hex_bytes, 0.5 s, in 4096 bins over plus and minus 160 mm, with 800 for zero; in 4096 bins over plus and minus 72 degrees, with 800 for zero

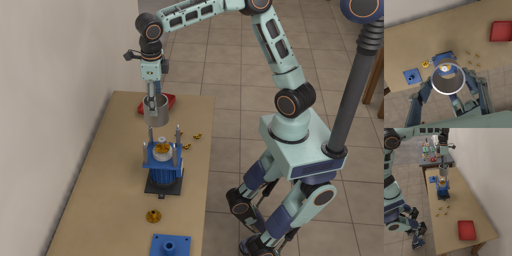R -124 834 1069, 1 100 1, 9 -1 100, 85. Base. Camera 1212, 0 66 75, 100 0 0

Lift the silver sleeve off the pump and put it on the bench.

B6BCD58F68008008007DA800800800
